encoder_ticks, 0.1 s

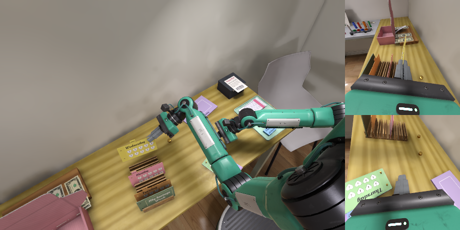R joints 13 16 -51 90 -140 38 -48, 490 70 73, 33 70 -64, 94 -18 29, 0. L joints 18 -7 -10 80 -68 -97 -111, 602 317 202, 11 89 -44, 95 -23 -22, 1. Torso joints 845. Base. Camera 134 478 983, 52 -31 -80, -59 -81 -6
2196,2232,1466,3076,454,2486,1500,0,2256,1973,1939,2961,1273,944,788,1,845,0,0,2048

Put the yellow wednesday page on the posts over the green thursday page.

2196,2232,1466,3076,453,2486,1501,0,2216,1989,1909,3056,1245,904,668,0,845,0,0,2048
